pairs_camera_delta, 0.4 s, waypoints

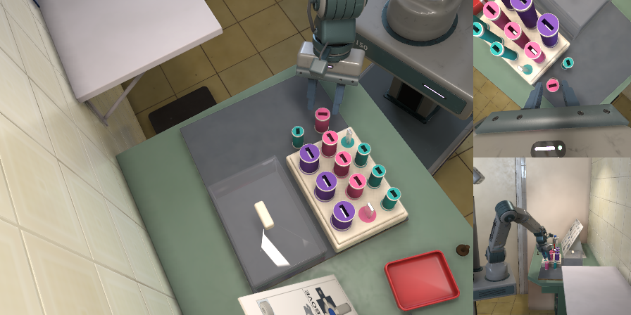R 168 -102 868, 3 68 73, -95 -21 24, 37. Camera 874, -13 -40 -91

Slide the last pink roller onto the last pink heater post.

position x=+0 y=+2 z=+3 rotation rx=+0.1 ry=-0.1 rz=+0.1
